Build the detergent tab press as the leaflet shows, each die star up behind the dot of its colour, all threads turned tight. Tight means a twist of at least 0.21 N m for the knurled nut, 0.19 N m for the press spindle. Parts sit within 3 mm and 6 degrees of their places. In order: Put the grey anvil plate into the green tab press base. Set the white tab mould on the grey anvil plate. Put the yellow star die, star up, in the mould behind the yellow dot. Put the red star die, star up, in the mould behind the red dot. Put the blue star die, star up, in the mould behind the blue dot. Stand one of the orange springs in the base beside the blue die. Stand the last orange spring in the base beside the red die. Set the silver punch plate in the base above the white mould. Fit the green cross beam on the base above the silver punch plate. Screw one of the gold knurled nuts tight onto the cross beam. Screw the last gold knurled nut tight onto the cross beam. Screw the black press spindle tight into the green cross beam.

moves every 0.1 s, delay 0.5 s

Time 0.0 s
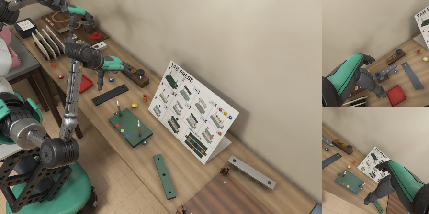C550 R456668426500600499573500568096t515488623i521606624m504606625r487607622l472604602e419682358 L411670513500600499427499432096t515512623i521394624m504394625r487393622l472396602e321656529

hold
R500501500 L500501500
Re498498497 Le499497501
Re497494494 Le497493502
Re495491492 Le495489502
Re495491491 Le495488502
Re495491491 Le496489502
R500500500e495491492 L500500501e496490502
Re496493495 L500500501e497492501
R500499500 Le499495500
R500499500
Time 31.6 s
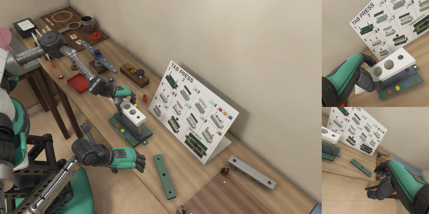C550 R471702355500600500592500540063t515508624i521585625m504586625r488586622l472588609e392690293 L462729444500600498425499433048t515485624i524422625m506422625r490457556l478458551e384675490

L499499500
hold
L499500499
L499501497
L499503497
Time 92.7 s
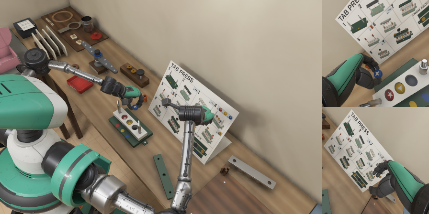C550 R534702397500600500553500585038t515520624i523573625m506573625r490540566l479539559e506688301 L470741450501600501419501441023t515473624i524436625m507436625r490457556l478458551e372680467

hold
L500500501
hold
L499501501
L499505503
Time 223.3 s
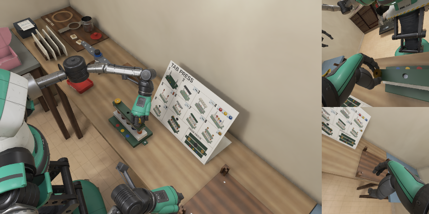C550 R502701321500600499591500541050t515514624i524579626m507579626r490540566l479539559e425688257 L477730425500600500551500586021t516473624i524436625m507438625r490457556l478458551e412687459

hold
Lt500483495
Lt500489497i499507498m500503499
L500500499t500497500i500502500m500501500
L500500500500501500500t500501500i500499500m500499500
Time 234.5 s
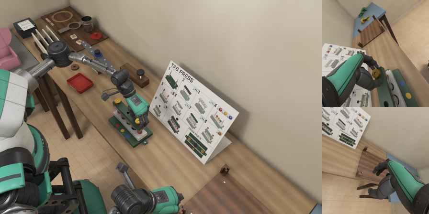C550 R502702321500600500591500541050t515514624i524579626m507579626r490540566l479539559e425689257 L476731425500600501417499556036t515479624i524428625m506427626r490459562l478461557e386680486

L502499500500443500500t500495500i500505500m501506499e536491465
L501500500501444500500t500495500
L500500500501444501500t500495500i500505500m500505500e534499459
L499501500500443501500t500500499i500505500m500504500e530492455
L499500500500443501500t500501500i500505500m500504500e525483451
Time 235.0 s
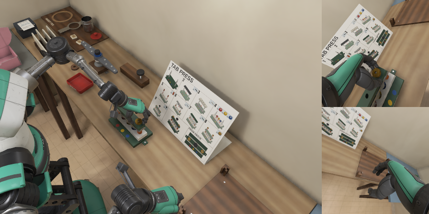C550 R502701321500600500591500541050t515514624i524579626m507579626r490540566l479539559e425688257 L476731425500600499405500468036t515479624i524428625m506428626r490459566l478461560e395675478

L499498499501446501500i500505500m500499500e520484453
L499498499501465501500i500506500
L499500499500486501500t501496499i500502499m499502499
Lt501490498i499505498m499507498r500500498l501500498
L499500499t501484496i498507497m499509497r500500497
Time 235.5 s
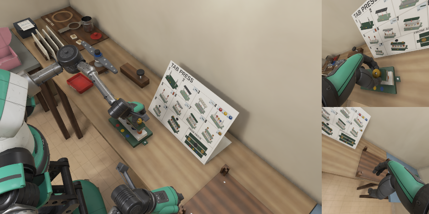C550 R502702321500600499591500541050t515514624i524579626m507579626r490540566l479539559e425688257 L477731425501600499480500402025t515475624i524435626m507435625r490459566l478461560e411671456

L499499499500503500500t501488497i499506498m500506498l501500497e499497501
L499499499500521500500t501487497i499506498m500506498r500500497e492490512
L498500499500542500500t501486497i499508498m500507498r500500497l500500498
L498500500500553500500t500488497i499507498r500500497l500500498e476484535
L498500500500556501500t499487496i498508497r500500497l500500498
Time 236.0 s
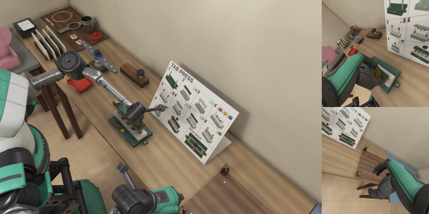C550 R502701321500600499591500541050t515514624i524579626m507579626r490540566l479539559e425688257 L477731426500600500522500402022t515474624i524438625m506436625r490459565l479461559e414670448

L498500500500556501500t499485496i498509497m500508497l500499498
L498500499500556501500t498485496r500499497l500499498e467500540
L498500500500556500500l500499498
L498500500499556500500t498486496l500499498e467511535
L498500500499553501500r499499499
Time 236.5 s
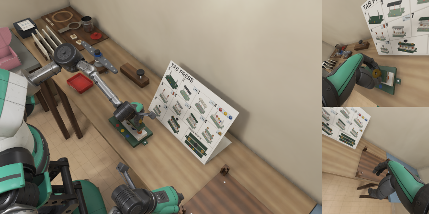C550 R502702321500600500591500541050t515514624i524579626m507579626r490540566l479539559e425688257 L476731425501600500462500408021t517473624i524437626m506436625r490460560l479461555e405664462

L498500500500549500500
L498500501500547500500
L498500501499545500500m500510496r500499499l500499499
L499500501499544500500
L499500501499545501500e509538501
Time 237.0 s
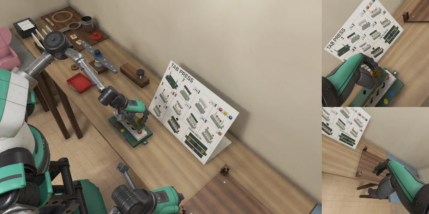C550 R502701321500600500591500541050t515514624i524579626m507579626r490540566l479539559e425688257 L476731425500600500401500485021t516472624i524437625m506435625r490459557l478459552e389667480

L499500501499547501500
L499500501499551501500
L499499501500554501500
L500499501500555500500
L500500501500556500500t500487496e540499457
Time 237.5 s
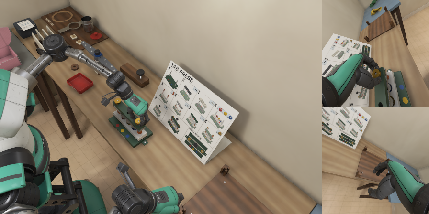C550 R502702321500600500591500541050t515514624i524579626m507579626r490540566l479539559e425688257 L476731425500600501423500564021t515472624i524437625m506435625r490457556l478458551e388681485

L500499501500556500500t500493499i499504499m500504499
L501499501501555500500t500499500i500499500m500499500
L500499500501527501500t500501500
L500500500501483501500t499501500i500499500m500498500e490498516
L499500501501454499500t499501499i500498500m500497500
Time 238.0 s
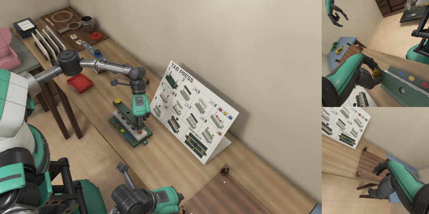C550 R502701321500600500591500541050t515514624i524579626m507579626r490540566l479539559e425688257 L476731425500600500509500600021t515472624i524438625m507436625r490457556l478458551e405689470

L498499502500445499500t499502500i500497500m500496500
L499500501500443499500t500505500i499493500m500495500r500502503l500501501e457498548
L500500499500443500500t500503500i499493500r500502506l501503503
L499499498499445499500i500496500r500502506l501502506
L499499499499449499500r500500503l501501504e469477521
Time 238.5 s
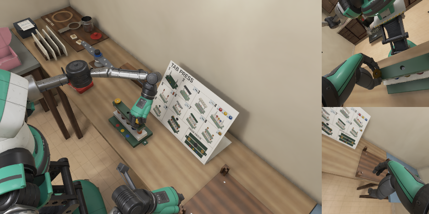C550 R502702321500600500591500541050t515514624i524579626m507579626r490540566l479539559e425688257 L476731425500600500542500591026t515475624i524435626m507433625r490457556l478458551e408688466

L499500500499453499500r500500502
L499500500499455499500r500500502l500500502
L500500499500456499500e494472498
Re500500501 L500499499500455499500r500500502e502483495
L500499499500453499500r500500502l500500502e510498492
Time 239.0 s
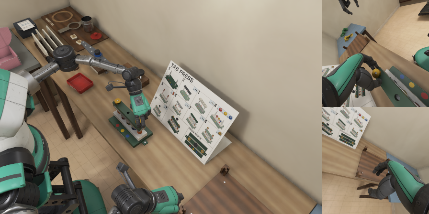C550 R502702321500600500591500541050t515514624i524579626m507579626r490540566l479539559e425688257 L476731425499600501446499584036t515478624i524428626m507428625r490460562l479460555e390683484

L501499499500451499500r500500502
L501499500500447499500e527490477
L500500500500444500500t500496501i500505500m500505500
L501500499500444500500i500506500e536492464
L501499499500444500500t500495500i500506500m500505500l501501500
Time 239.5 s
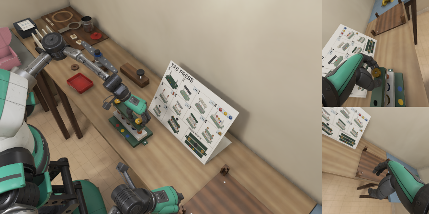C550 R502701321500600500591500541050t515514624i524579626m507579626r490540566l479539559e425688257 L476731425500600500401500516036t515478624i524428626m507428625r490460564l478460558e388673484

L500499500500444501500t500494500i500506500m500505500e533503459
L499500500500444501500t500499500i500506500m500505500e531506457
L498501499500444502500i500504500m500501500e525496454
Re499499500 L498501499500461501500t502492498i499503499m500502499r500500499e514490464
L499499499500503500500t503484496i499505498m499504498r500500497l500499498
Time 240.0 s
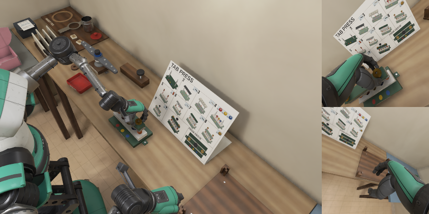C550 R502701321500600500591500541050t515514624i524579626m507579626r490540566l479539559e425688257 L476731425501600499432500426028t515475625i524432626m507432625r490460566l478460559e403670468

L499500500500539501500t503482495i498507497m499507497l501500497
L498499500500554501500t501487497i499506498m500506498r500500497l501500497
L498499500500556501500t500486496i499507497m500506497r500500497l501500498
L499499500500556500500t499485495i499508497m500507497r500500497l500500498
L499500500500556500500t499483495i498509497m500508497r500500497l500500498e466503540
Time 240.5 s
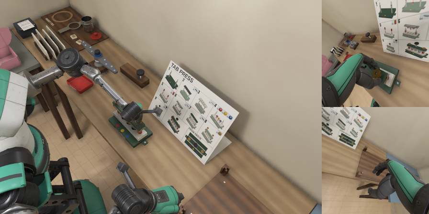C550 R502702321500600500591500541050t515514624i524579626m507579626r490540566l479539559e425688257 L477731425501600500509500400023t514473625i524437626m507435626r490460566l479461559e412667452

L498499500500556500500r500500497l500500498
L498499500500555500500l500499498e468512532
L499499501499551500500r500499498l500499498
L499499501499548500500
L499499500500546500500e489516512
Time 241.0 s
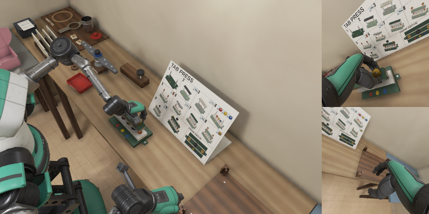C550 R502702321500600500591500541050t515514624i524579626m507579626r490540566l479539559e425688257 L476731425500600500422500437021t516472624i524436625m506435625r490460561l479461555e397666473

L499499500500544500500t499484496r499499499l500499499
L499499500499544500500e505530503
L500499500499547501500e513545498
L500499501499549501500t501484495r500499499l500499499
L500499501499552500500
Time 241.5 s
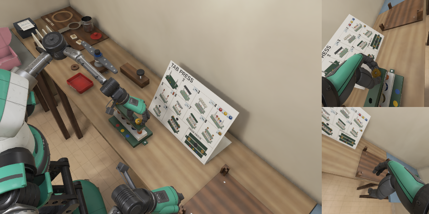C550 R502701321500600500591500541050t515514624i524579626m507579626r490540566l479539559e425688257 L476731425500600501404500527021t515471624i524436625m506435625r490459558l479460552e386673485

L500499501500554500500
L500499500500556500500
L500499500500556500500t500488497i499507499m500507498r500499500e541494453
L501499500500556500500t500496499i500502499m500502499
L500499500501549500500t501500500i500499500m500499500r500501500
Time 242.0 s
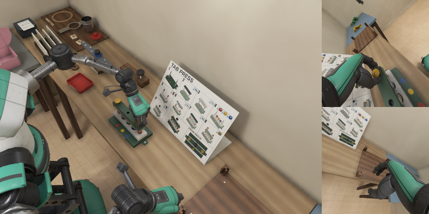C550 R502702321500600500591500541050t515514624i524579626m507579626r490540566l479539559e425688257 L476731425500600500457499591021t514471624i524436625m507434625r490458556l478458551e395689481

L500499499501510500500t500501500i500499500m500499500r500501500
L500499500502469500500t499501500i500498500m500497500e481501533
L499500502501448500500t498500499i500497500m500497500
L498499502500444500500t500504500i500494500m500494500r500500501l500501501e460501551
L499499500500443499500i500494500m500496500r500502503l500501503
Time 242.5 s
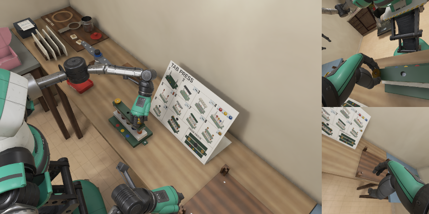C550 R502701321500600499591500541050t515514624i524579626m507579626r490540566l479539559e425688257 L476731426500600499555501584023t515473625i524436625m507434625r490457556l478458551e414689456

L499500499500444499500i500496500r500501506l500501503
L499500498500446499500r500501504l501502506e466486527
L500500499500449499500l500501504
L500500500499452499500r500500502l500499503
L500499500499454499500l500500502
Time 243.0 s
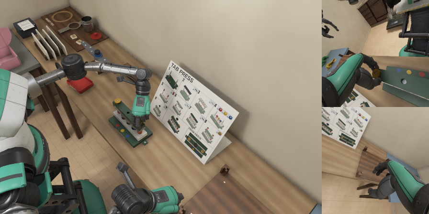C550 R502701322500600500591500541050t515514624i524579626m507579626r490540566l479539559e425688257 L476731426499600501494499600032t514477624i524430625m507429625r490458557l478459551e398689477

L499499499500454499500r500500502
L500500499500452499500r500500502e507490494
L501500499500450499500r500500502l501500501
L501499500500447500500r500500502l501500501
L501499500500445500500t500496500i500503500m500503500
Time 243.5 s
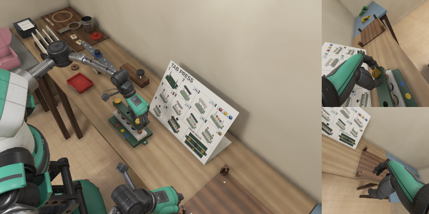C550 R502701321500600500591500541050t515514624i524579626m507579626r490540566l479539559e425688257 L476731425499600500416499554036t515479625i524428625m507428625r490460562l478460557e386680486

L501499500500444500500t500494500i500505500m500505500e536492465
L500500499501443500500t500494500i500505500m500505500
L500500499501443501500t500494500i500505500m500505500e534495457
L500500499500444501500t501499500i500505500m500505500e528490456
L499500500500444501500i500505500m500501500e524483452
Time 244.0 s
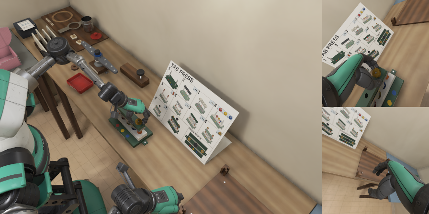C550 R502701321500600499591500541050t515514624i524579626m507579626r490540566l479539559e425688257 L476731425500600499406500466036t515479625i524428625m507428625r490460565l479461559e396676478

L499499500501448501500t501494498i499502499m500502498e519485454
L499499499501467501500t502485497i499503499m499505498r500499498l500500498
L499499499500488500500t503479494i499505498m499507497r500500497
Lt502483495r500500497l501500497
Lt501487496r500500497
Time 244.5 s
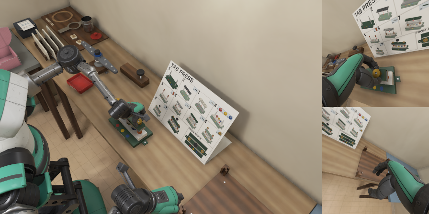C550 R502701321500600500591500541050t515514624i524579626m507579626r490540566l479539559e425688257 L476731425501600499482499402025t514474625i524435626m507434626r490460566l479461559e411671456

L499499501500504500500t501484495i499507498m500508497r500500497l501500498
L499500501500523501500t501482495i499507498m500508497r500500497l500500498e491490513
L499500501500544501500r500500497l500500498
L499499501500554500500t501485496i499506498m500507498l500500498
L499499501500556500500t501483495i499507498m500508498r500499497l500499498e472488538
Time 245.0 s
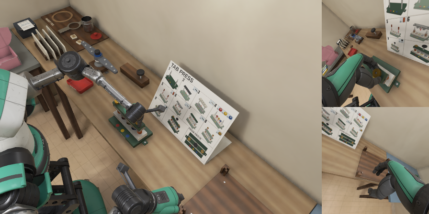C550 R502702321500600500591500541050t515514624i524579626m507579626r490540566l479539559e425688257 L476731425500600500522500402022t515471624i524435625m506435625r490460563l479461557e414670449

L499500501500556500500t500482495m500508497l500499498
L499500500500556500500
L499500500500556500500r499499499l500499499e466508539
L499500500500556501500
L499500500500553500500e473514527
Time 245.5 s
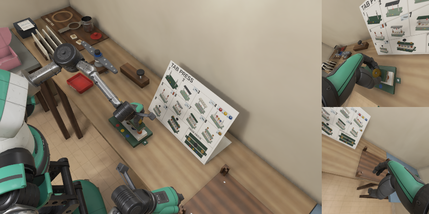C550 R502701321500600500591500541050t515514624i524579626m507579626r490540566l479539559e425688257 L476731425500600500459500409022t515472624i524435625m506435625r491460559l479460554e405664462

L499500500499549500500t500483495i498508498r500498499l500499499
L499500500499547500500
L499500500499545500500
L500500500499544500500
L500499500499546500500e511540500
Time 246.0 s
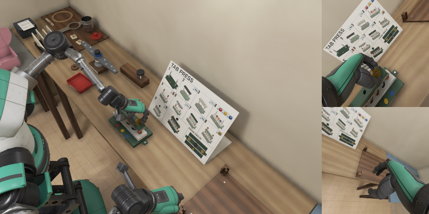C550 R502701321500600500591500541050t515514624i524579626m507579626r490540566l479539559e425688257 L476731425499600501401499487021t515471624i524435625m506434625r490458556l478459552e389668481

L500499500499548500500
L500500500500551500500
L500499500500554500500
L500499500500556500500
L500500499500556500500t501485496i499507498e540497455
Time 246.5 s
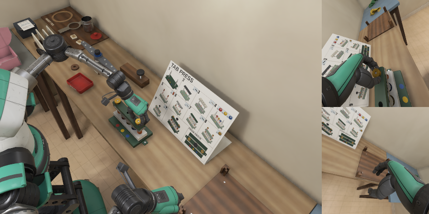C550 R502701321500600500591500541050t515514624i524579626m507579626r490540566l479539559e425688257 L476731425500600501424499565021t514471624i523435625m506434625r490457556l478458551e388682485

L500499499501556500500t500493498i500503499m500504499
L500499500501555500500t500499500i500499500m500499500
L499499499501523500500t500501500m500498500
L499499500502479500500t500501500i500498500m500498500e487498524
L498500502502452500500t499500499i500497500m500497500
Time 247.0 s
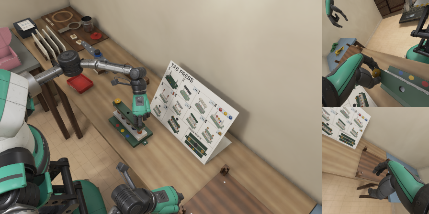C550 R502701321500600499591500541050t515514624i524579626m507579626r490540566l479539559e425688257 L476731426500600499511501599021t514471624i523435625m506434625r490457556l478458551e406689469

L498500502500444500500t500502499i500496500m500496500
L499499501500443499500t501505499i500495500m500496500r500502504l500502503e457497547
L500500500500443499500t501504500l501503505
L500499499500446499500r500502507l500501503
L499500499500450499500r500500504l501501505e471475519
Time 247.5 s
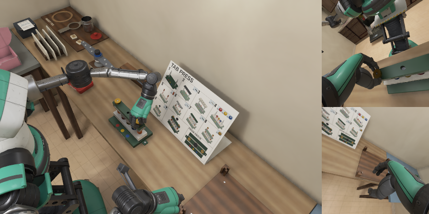C550 R502702321500600500591500541050t515514624i524579626m507579626r490540566l479539559e425689257 L476731425500600500541500591027t514475625i524433625m506432625r490457556l478458551e408688466

L499500500500453499500t500499500r500500504
L500499500500455499500t500499500l501501504
L500500499499456499500r500500502l500500502
L500500499500455499500e503488495
L500500500500453499500r500501501
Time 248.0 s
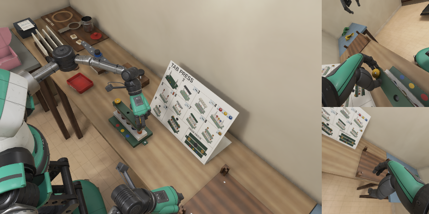C550 R502701321500600500591500541050t515514624i524579626m507579626r490540566l479539559e425688257 L476731425499600501444499583036t515479624i524428625m506428625r490459562l478460555e389682484

L501499500500450499500r500501501
L501499500500447500500
L501499500500444500500t500495500i500504500m500505500
L501499500500443500500
L500500499500444500500i500505500m500505500e536499459
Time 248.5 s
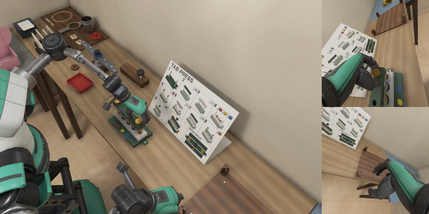C550 R502702321500600500591500541050t515514624i524579626m507579626r490540566l479539559e425689257 L476731425500600500401500514035t515478624i524428625m506428625r490459565l479461559e388673483

L500500499501444501500t500501500i500505500m500505500
L500500500501444501500i500505500m500505500e529503457
L499502499500444501500i500505500m500505500e524497455
L499500499500464501500t501496499i500501499m500501499e513492469
L499499498500505501500t501488498i499502499m500503498r500500498l500500498
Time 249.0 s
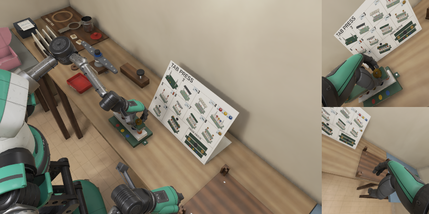C550 R502701321500600500591500541050t515514624i524579626m507579626r490540566l479539559e425689257 L476731425501600499434500425028t515475624i524432625m506432625r490460566l479461560e404670467

L498499499500538501500t501483496i499505498m499507497r500500497l501500497e484485522
L498499500500550501500i499508498m499509496r500500497
L498499500500552501500t500485496i499509497m500510496r500500497l501499497
L499499500499552500500t499485496r500500497
L498500500499552500500t498485496r500500497l500500498
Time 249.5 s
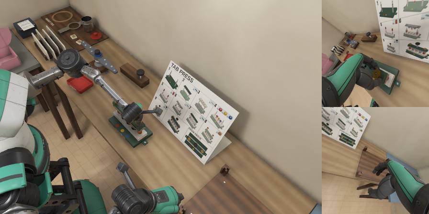C550 R503702321500600500591500541050t515514624i524579626m507579626r490540566l479539559e425688257 L477731425500600500509500400024t515475624i524436625m506435626r490460566l479461559e412668452

L498500500500552500500i499508498r500500497l500500498
L498499500500552501500e469510532
L498500500500552501500r500499497l500499498
L498500500499551500500
L498500501499548500500e484516516
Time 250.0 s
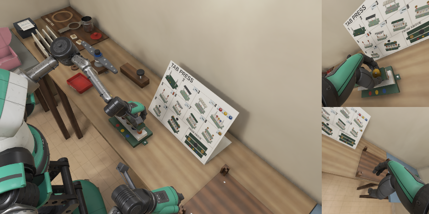C550 R502702321500600500591500541050t515514624i524579626m507579626r490540566l479539559e425688257 L477731425500600500426500432021t517472624i524437625m507436625r490460561l479460555e398665471

L498500501499545500500r499499499l500499499
L499499500499543500500
L499499501499543500500t500487496e510534500
L499499501500546501500t500493498i499503499m500505498
L499499501500549501500t501500500i500499500m500499500r501500500l500501500
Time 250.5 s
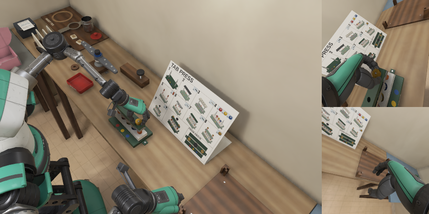C550 R502702321500600500591500541050t515514624i524579626m507579626r490540566l479539559e425688257 L476731425500600500402499520021t515471624i524437625m507435625r490459557l479459552e386672484

L499499500499526500500t500501500i500499500
L499499500499487500500t500501500i500499500m500499500e491495506
L499499501500461500500t500501500i500498500m500498500
L499500500500455499500t500503500i500496500m500497500
L500500500500455499500t500504500i500493500m500495499r500502503l501501503e487476505
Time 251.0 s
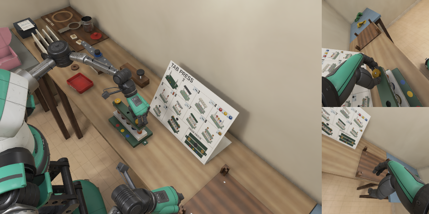C550 R502701321500600500591500541050t515514624i524579626m507579626r490540566l479539559e425688257 L476731425500600501449499586022t515472624i524436625m507434625r490459556l478458551e393686482

L500500500500455500500t500504500i499493500m499496499r499501506
L500500500500454500500t500495500i499504500m499505500r499501509l501501507
L501500499500453499500t500495500i500505500m500504500l500501506e510481489
L501499499500453499500t500495500m500505500
L500499500500453499500t500496500i500499500m500499500e524486477
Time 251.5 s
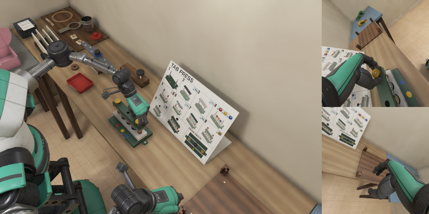C550 R502701321500600500591500541050t515514624i524579626m507579626r490540566l479539559e425688257 L476731425500600501421500561029t515475624i524432625m507430626r491459557l478459552e386679486

L500500500500452500500m500499500
L501500500500452500500t501496499i499503499m500503499r500500499
L501499499500461500500t502489497i499507499m500507498r500500497l501499498e525494472
L500499499500479500500t502484495i499510498m500509497
L500499500i499508498m500506498r500500497l501499497
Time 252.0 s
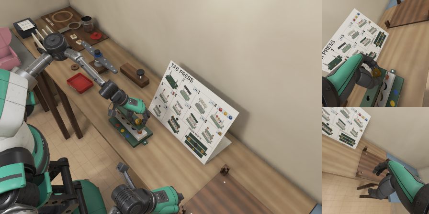C550 R502701321500600500591500541050t515514624i524579626m507579626r490540566l479539559e425688257 L476731425500600500402500481026t515473624i524432625m506432625r490460566l478461560e392670479

Lt503484495i499509498m500507498r500500497
Lt503489497i499506499m500504499r500500497l500500498
L500499500500510501500t504484495i499508498m499506498r500500497l500500498
L500500500500532501500t504480494i499510497m499507497r500500497l500500498
L500500500500549501500t504479493i499511497m500508497r500499497l500499498e471508531
